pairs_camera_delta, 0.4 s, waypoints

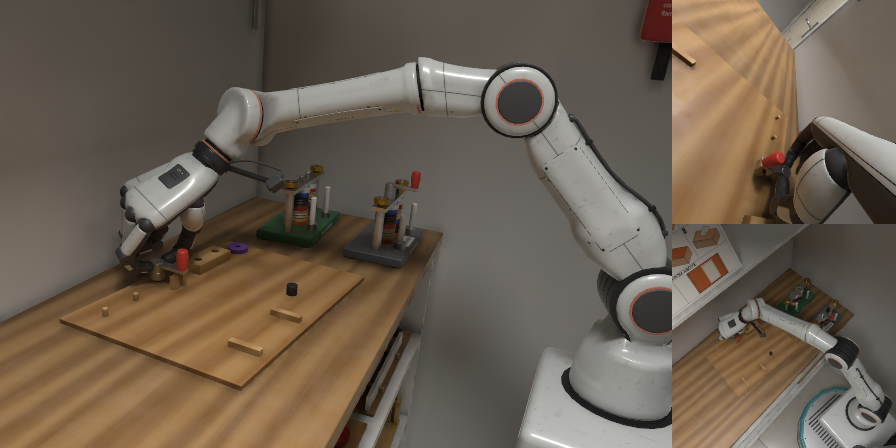R -296 74 936, -32 81 49, -66 18 -73, 3, tips 25 48 153, 25 84 155, 9 61 99, -14 57 89, -30 57 80. Base. Camera 1276, 9 -95 -31

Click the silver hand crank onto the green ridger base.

position x=+25 y=-55 z=+13 rotation rx=+0.1 ry=+0.3 rz=+0.2 grip=-3 thumb thumb_x=+4 thumb_y=+25 thumb_z=-12 index index_x=+5 index_y=-25 index_z=-14 middle middle_x=+0 middle_y=+0 middle_z=-7 ring ring_x=+0 ring_y=+1 ring_z=-7 little little_x=+0 little_y=+1 little_z=-4 | base forward=+0 left=+0 turn_left=+0.0
